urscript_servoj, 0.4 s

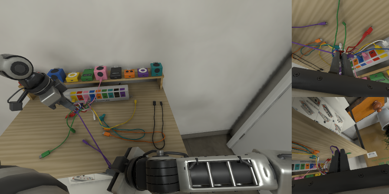R joints 65 4 -105 115 37 -46 32, 200 191 74, -4 71 -70, -100 -6 -1, 2. L joints 15 124 -50 123 115 -30 -26, 307 443 146, 31 -12 -94, 45 89 4, 7. Torso joints 466. Base. Head 25 42. Camera 116 35 506, 67 31 -67, 42 -91 0
servoj([1.1324, 0.0668, -1.8402, 2.0145, 0.6503, -0.7958, 0.5652]) # right
rq_move(249) # right
servoj([0.2687, 2.1600, -0.8715, 2.1529, 2.0004, -0.5151, -0.4544]) # left
rq_move(239) # left
set_torso([0.466])
set_base([0.000, 0.000, 0.0000])
set_head([0.4351, 0.7344])

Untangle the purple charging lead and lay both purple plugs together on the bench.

servoj([1.1293, 0.0654, -1.8394, 2.0136, 0.6486, -0.7977, 0.5645]) # right
rq_move(255) # right
servoj([0.2703, 2.1598, -0.8720, 2.1536, 1.9992, -0.5160, -0.4532]) # left
rq_move(245) # left
set_base([0.000, 0.000, -0.0001])
